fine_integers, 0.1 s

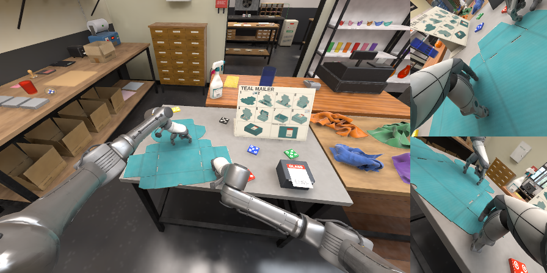R 582 -26 8, 16 6 -98, 92 36 17, 20, tips 15 24 122, 18 74 124, 7 47 81, -11 43 72. L 781 169 18, 9 1 -100, -27 96 -1, 52, tips 11 -3 134, 16 -96 135, 6 -47 80, -11 -43 72. Base. Head 3 42. Camera 132 2 664, 74 4 -67, 5 -100 0
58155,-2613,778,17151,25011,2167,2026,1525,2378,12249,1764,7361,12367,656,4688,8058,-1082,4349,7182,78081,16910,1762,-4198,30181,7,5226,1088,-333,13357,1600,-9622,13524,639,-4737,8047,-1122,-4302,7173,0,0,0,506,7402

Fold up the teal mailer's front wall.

58522,-2359,699,17155,25000,2184,624,1562,2807,12252,1757,7366,12370,645,4733,8043,-1071,4363,7138,77962,17082,283,-4211,30267,-248,4892,1091,-733,13426,1656,-9723,13532,640,-4745,8047,-1123,-4301,7181,15,8,5,508,7402
